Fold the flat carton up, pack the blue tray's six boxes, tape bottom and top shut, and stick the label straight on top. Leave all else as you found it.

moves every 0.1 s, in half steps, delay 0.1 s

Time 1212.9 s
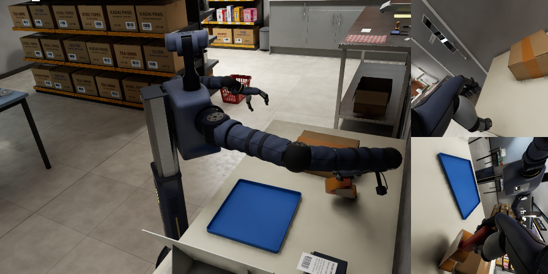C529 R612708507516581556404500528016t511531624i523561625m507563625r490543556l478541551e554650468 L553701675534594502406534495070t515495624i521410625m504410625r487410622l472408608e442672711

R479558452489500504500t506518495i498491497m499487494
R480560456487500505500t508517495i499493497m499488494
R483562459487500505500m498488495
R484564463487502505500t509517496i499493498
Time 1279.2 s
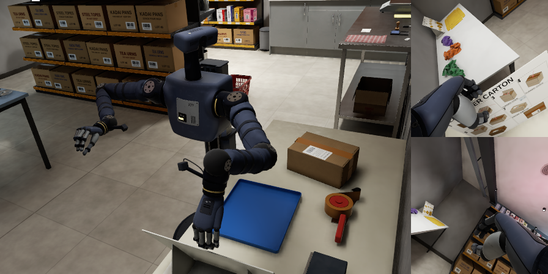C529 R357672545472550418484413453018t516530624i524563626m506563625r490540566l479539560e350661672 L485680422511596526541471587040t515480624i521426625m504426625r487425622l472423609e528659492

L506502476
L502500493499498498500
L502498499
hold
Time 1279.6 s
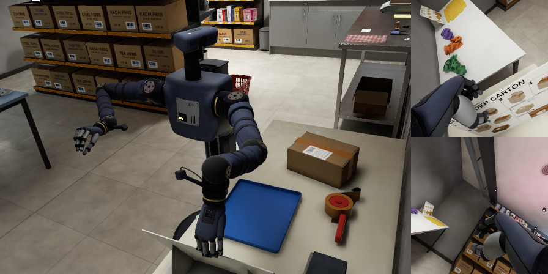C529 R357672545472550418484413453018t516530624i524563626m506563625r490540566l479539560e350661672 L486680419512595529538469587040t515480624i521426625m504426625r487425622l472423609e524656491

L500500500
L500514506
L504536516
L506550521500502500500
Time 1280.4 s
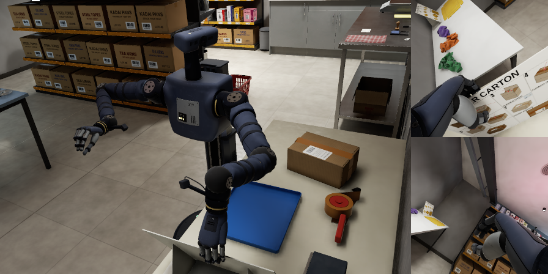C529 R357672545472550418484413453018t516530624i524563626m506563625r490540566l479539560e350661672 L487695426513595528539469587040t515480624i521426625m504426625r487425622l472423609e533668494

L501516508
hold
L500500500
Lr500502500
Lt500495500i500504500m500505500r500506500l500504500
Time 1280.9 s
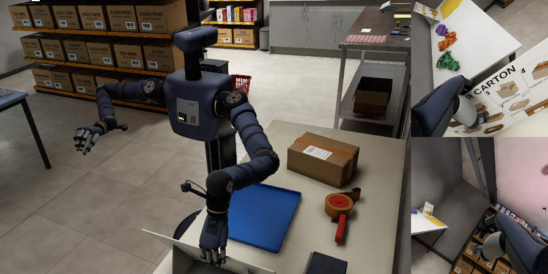C529 R357672545472550418484413453018t516530624i524563626m506563625r490540566l479539560e350661672 L487697427513595528539469587040t515480624i521426625m504426625r487425622l472423609e535670495

hold
Li500504500m500505500r500506500l500505500
Lt500497500i500504500m500505500r500506500l500505500
Lt500497500i500504500m500505500r500501499l500505500
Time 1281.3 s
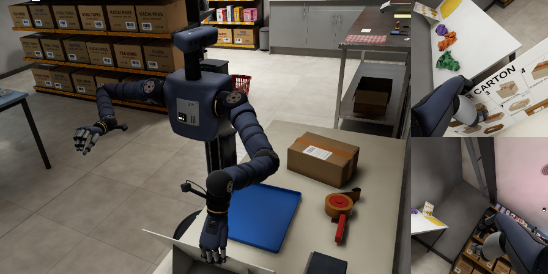C529 R357672545472550418484413453018t516530624i524563626m506563625r490540566l479539560e350661672 L487697427512595528539469587031t515476624i521430625m504431625r487431622l472427609e535670495

Li500504500m500505500l500505500
Lt500497500i500504500m500505500l500505500
Lt499497500i500504500m500499500l500505500
Lt499497500i500504500m500498500l500501500
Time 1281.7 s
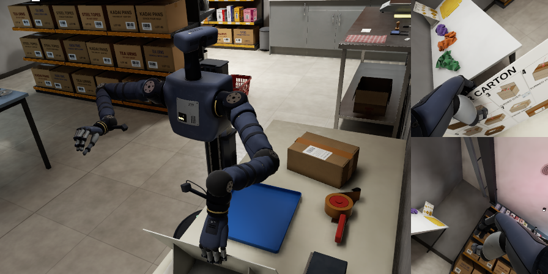C529 R357672545472550418484413453018t516530624i524563626m506563625r490540566l479539560e350661672 L487697427512595528539469587021t516472624i521435625m504437625r487432621l472434609e535670495

Lt500497500i500505500m500498500l500499500
Lt500497500i500505500
Lt500497500i500500499
Lt500497501i500499500
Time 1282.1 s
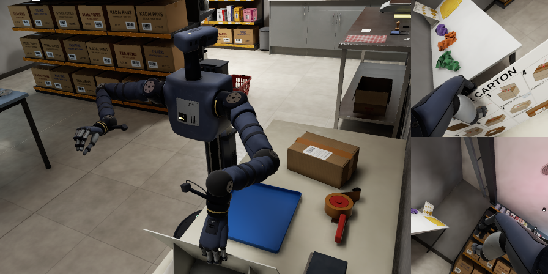C529 R357672545472550418484413453018t516530624i524563626m506563625r490540566l479539560e350661672 L487697427512595528539469587016t515468624i521440626m504435625r487432621l472434610e535670495

Lt500497500
Lt500496500
Lt500495500
hold
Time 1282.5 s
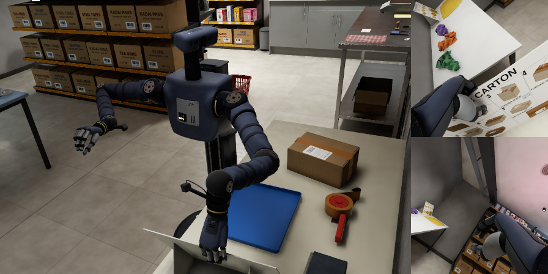C529 R357672545472550418484413453018t516530624i524563626m506563625r490540566l479539560e350661672 L487697427512595528539469587013t515464624i521438626m504435625r487432621l472434610e535670495

Lt500496500
Lt500495500
Lt500498500i500501500m500501500r500499500l500501500
Lt501490496i500508498m500505499r501500500
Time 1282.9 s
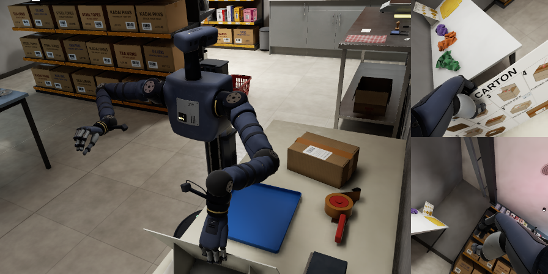C529 R357672545472550418484413453018t516530624i524563626m506563625r490540566l479539560e350661672 L487697427512595528539469587008t515459625i521438626m504435625r487432621l472434610e535670495

Lt500498500i500505500m500504500r500504500l500505500
Lt499501501i499500500m500505500l500506500
Lt499503501i500499500m500504500r500504500l500506500
Lt500502500m500505500r500504500l500501500
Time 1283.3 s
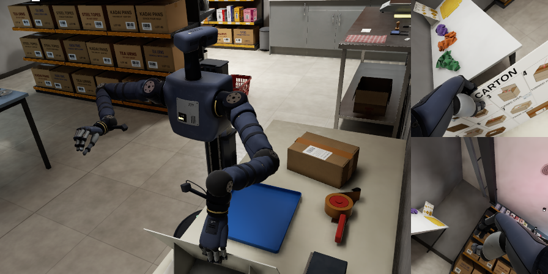C529 R357672545472550418484413453018t516530624i524563626m506563625r490540566l479539560e350661672 L487697427512595528539469587002t515458625i521441626m504440625r487435621l472439610e535670495

Lm500505500r500504500
Lt500498500i500502500m500501500r500505500l501501499
Lt502484494i499509497m500503498r500509500l501502499
Lt504470486i499516494m501507496
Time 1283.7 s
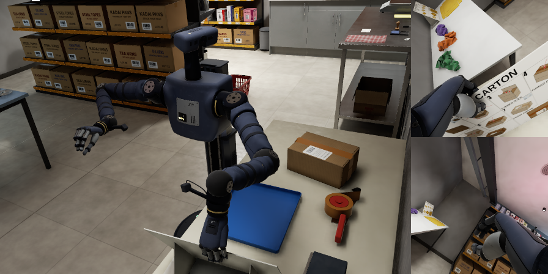C529 R357672545472550418484413453018t516530624i524563626m506563625r490540566l479539560e350661672 L487697427512595528539469587003t515459625i521440626m504443626r487440621l472440609e535670495

Lt505465479i499518492m501510494r501505498l500502500
Lt505466480i499517492r501507497
Lm500510495l500503499
Lt504468481i499518492r501506498
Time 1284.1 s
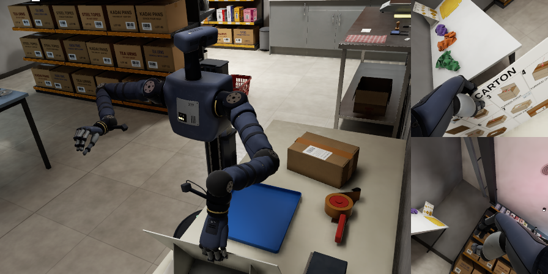C529 R357672545472550418484413453018t516530624i524563626m506563625r490540566l479539560e350661672 L487697427513595528539469587000t515455623i520443625m504443625r487443622l472441609e535670495

hold
Lr501506497
hold
L500498500
hold
L500496500
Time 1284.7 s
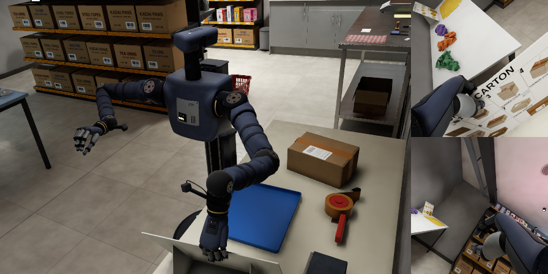C529 R357672545472550418484413453018t516530624i524563626m506563625r490540566l479539560e350661672 L487697427512595529539469587000t515455623i520443625m503443625r487444622l472442609e535670495

hold
hold
L501496502
L507480512
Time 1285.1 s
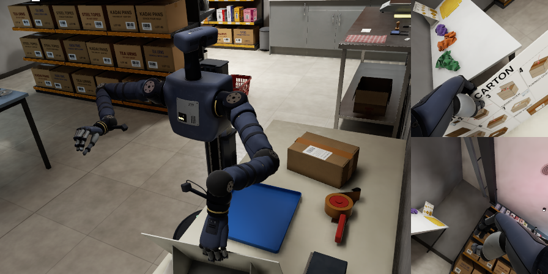C529 R357672545472550418484413453018t516530624i524563626m506563625r490540566l479539560e350661672 L487697427512595529539469587000t515455623i520443625m503443625r487444621l472442609e535670495

L511462524
L511446526
L509434520e509470497
L507424514t503468482i500520491m501509496
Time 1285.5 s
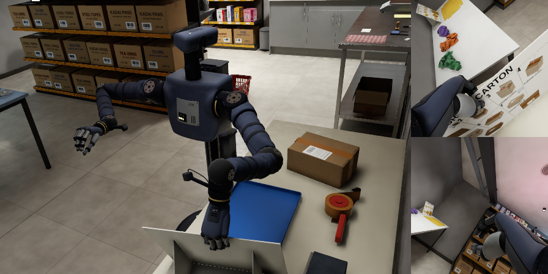C529 R357672545472550418484413453018t516530624i524563626m506563625r490540566l479539560e350661672 L489687431512595528539469587000t516455623i520442625m503445624r488447620l473443608e538666495

L504420511r501502499
L503420514
L506420517m501507497r500500501
L509420520
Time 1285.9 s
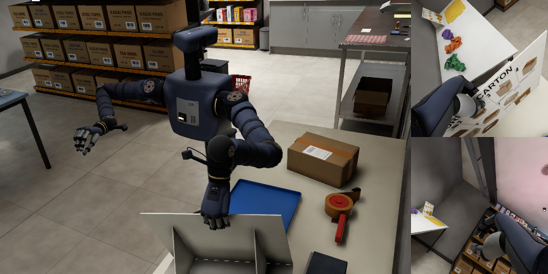C529 R357673545472550418484413453018t516530624i524563626m506563625r490540566l479539560e350661672 L490670434512595528539469587000t516455624i521443625m504445624r488447620l473443608e536659493

L511420524e506450498
L512424528r500503499e517440505
L514430527e519444506
L509456518
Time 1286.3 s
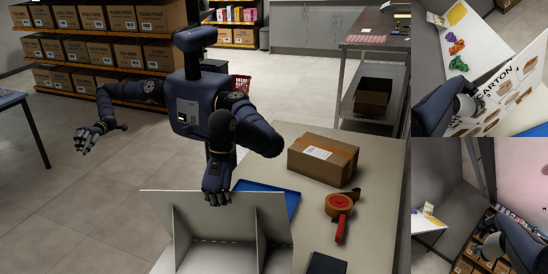C529 R357672545472550418484413453018t516530624i524563626m506563625r490540566l479539560e350661672 L493654439512595528539469587000t516455624i521443625m504445625r488447621l473443608e539648494

hold
L498498501
L499498498
L500494500
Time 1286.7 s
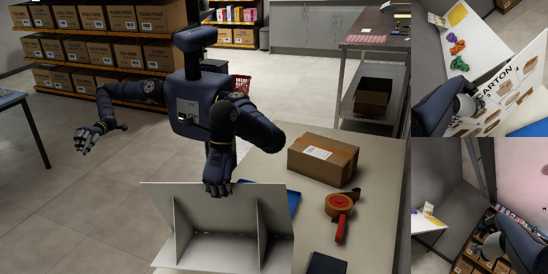C529 R357673545472550418484413453018t516530624i524563626m506563625r490540566l479539560e350661672 L493652440512595528539469587000t516455624i521443625m504445625r488447621l473443608e539647494

L501472502e496476501
L499454503e495460504
L499464503e497466503
Lt501468482r501503499
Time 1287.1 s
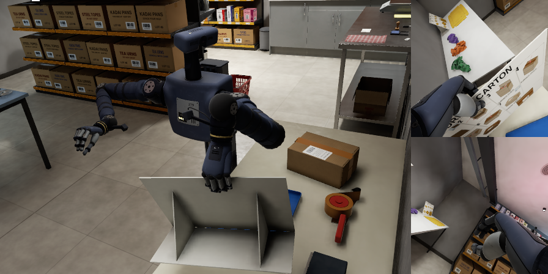C529 R357672545472550418484413453018t516530624i524563626m506563625r490540566l479539560e350661672 L493646440512595528539469587000t516455624i521443625m504445625r488447621l473443608e538641494

L502498499
hold
hold
B498500504
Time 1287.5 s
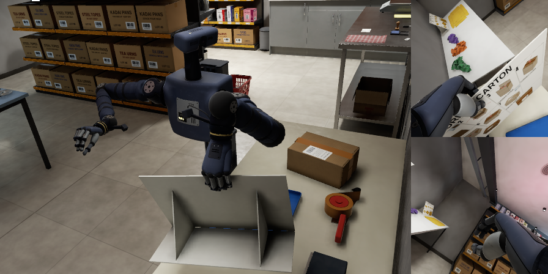C529 R357672545472550418484413453018t516530624i524563626m506563625r490540566l479539560e350661672 L493646440512595528539469587000t516455624i521443625m504445625r488448621l473443608e539640494

B494500511
B489500520
B484500528
R505496502 L508496504 B480499536
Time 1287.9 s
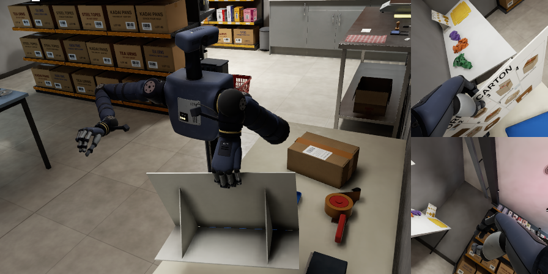C529 R363673542476550417486413452018t516530624i524563626m506563625r490540566l479539560e350661669 L505646444511595529534469589000t516455624i521443625m504445625r488447621l473443608e547640501

B476499544
R503498501 B473499550
L501498502 B469498555
R501500502 L501498504 B466498562
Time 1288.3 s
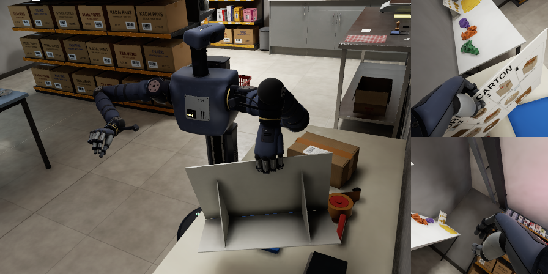C529 R382673535489550414493413450018t516530624i524563626m506563625r490540566l479539560e349661659 L537646460507595530521469593000t516455624i521443625m504445625r488448621l473443608e570640523

B463498567
B460497571
R501498502 B458497576
L501496504 B456497578
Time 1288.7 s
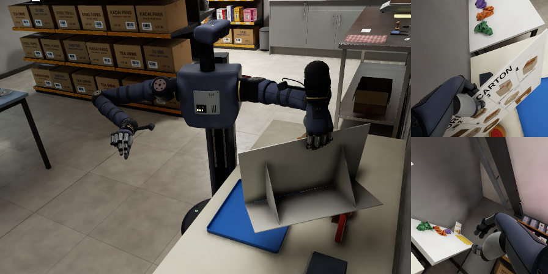C529 R411673531507550414504413450018t516530624i524563626m506563625r490540566l479539560e352661644 L578646491500595531500469595000t516455624i521443625m504445625r488448621l473443608e597641559

B455497580
B455496583
Lt500468482m500506497 B455496584
B454496582
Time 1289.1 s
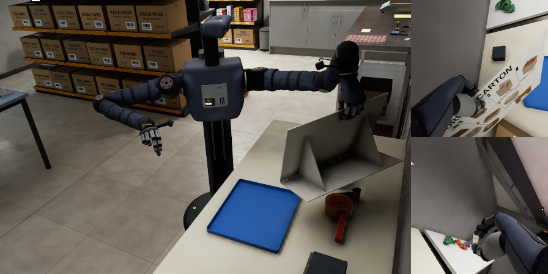C529 R445672534529550418517413453018t516530624i524563626m506563625r490540566l479539560e359661629 L617646538492595530476469592000t516455624i521443625m504445625r488448621l473443608e618641608

L496496501 B455496579
B456496578
B458497575
B459497572
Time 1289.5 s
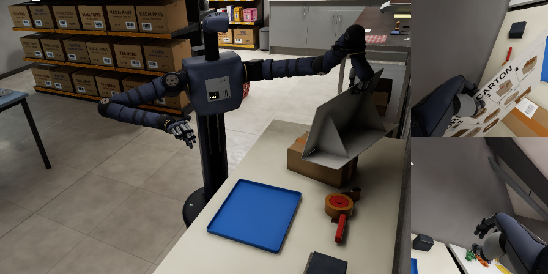C529 R475672546547550427527413458018t516530624i524563626m506563625r490540566l479539560e369661617 L641646590485595527455469584000t516455624i521443625m504445624r488448621l473443608e625641658

B462497569
B465497564
L497498499 B468498557
R497502497 B471498551
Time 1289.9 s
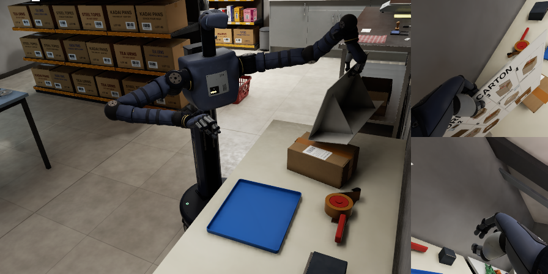C529 R497672560561550438535413465018t516530624i524563626m506563625r490540566l479539560e379661609 L651646636480595523439469573000t516455624i521443625m504445624r488448621l473443608e622641700

R495502498 L496496495 B475498545
B479498538
L499498496 B483499530
L501500496 B487499522
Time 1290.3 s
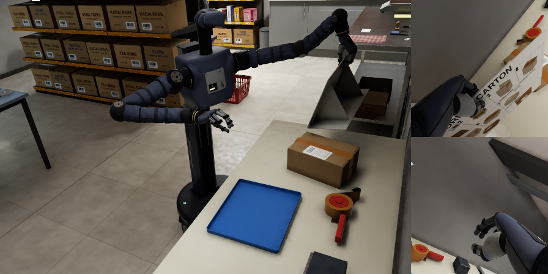C529 R508672570568550446539413469018t516530624i524563626m506563625r490540566l479539560e386661605 L652645664478595521431469566000t516455624i521443625m504445624r488448621l473443608e616641724

B492499515
R497502497 L498498494 B497499508
hold
hold
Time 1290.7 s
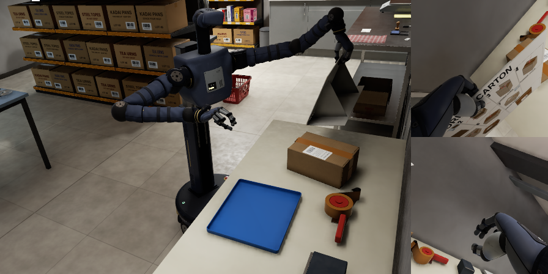C529 R510673572569550447540413470018t516530624i524563626m506563625r490540566l479539560e387661605 L652646669477595520430469564000t516455624i521443625m504445624r488448621l473443608e615641729

hold
hold
hold
Li499521490m500505498r500503498
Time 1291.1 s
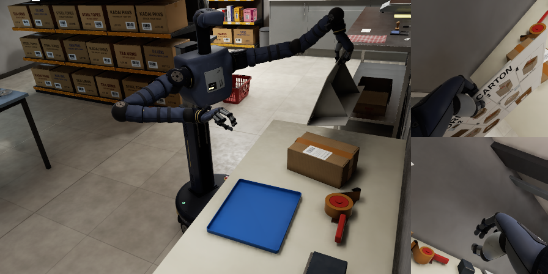C529 R510673573569550448540413470018t516530624i524563626m506563625r490540566l479539560e387661605 L652646670477595520429469564000t516455624i521443625m504445624r488448621l473443608e615641729

hold
hold
hold
L458496490e499496515 B500500500
